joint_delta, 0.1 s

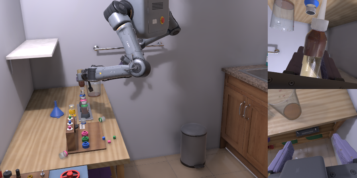R joints 0 65 -38 116 -25 -21 53, 404 -240 173, 48 43 -77, 67 -74 0, 94. L joints -38 7 17 121 -41 -7 6, 368 228 224, 82 -45 -35, 50 87 6, 39. Torso joints 657. Base. Camera -899 1491 717, 53 -79 -31, -84 -55 -3

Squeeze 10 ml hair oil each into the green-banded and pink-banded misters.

R500500500500500501500500 L504499494475506513482497 B500500500
